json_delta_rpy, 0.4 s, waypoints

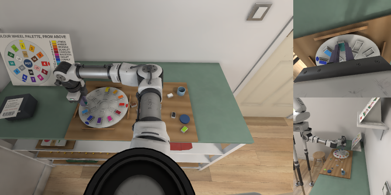R 715 276 46, 1 1 -100, 99 -14 1, 18. Base. Head -7 53. Camera 243 -9 668, 60 -7 -80, -12 -99 0

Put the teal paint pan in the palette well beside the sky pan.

{"arm": {"position": {"x": -2.0, "y": 0.2, "z": -4.0}, "rotation": {"roll": 0.0, "pitch": 0.1, "yaw": -0.7}, "grip": 0.30}, "base": {"forward": -0.2, "left": 0.0, "turn_left": 0.0}}
